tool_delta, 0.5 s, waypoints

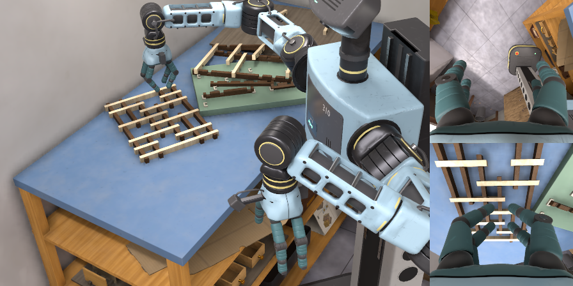R -223 988 1635, 0 100 -1, 89 0 45, 21, tips 19 -19 131, 19 19 131, -19 19 131, -19 -19 131. L 72 825 801, 0 100 0, -26 0 96, 112, tips 19 65 131, 19 -65 131, -19 -65 131, -19 65 131. Base. Camera 1911, -3 60 80, 100 6 0

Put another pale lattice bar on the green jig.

R500495609500501500501t500500500i500500500m500500500r500500500 L500500500i500500500m500500500r500500500 B500500500
